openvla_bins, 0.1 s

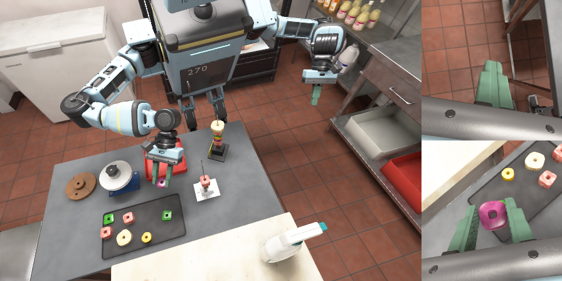R -163 136 677, -15 97 19, -96 -18 19, 34. L 412 -154 816, 1 91 41, -100 -3 9, 0. Base. Camera 824, -5 -58 -81

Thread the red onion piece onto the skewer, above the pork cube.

134 118 123 127 119 116 76 128 128 128 128 128 128 1 128 128 128
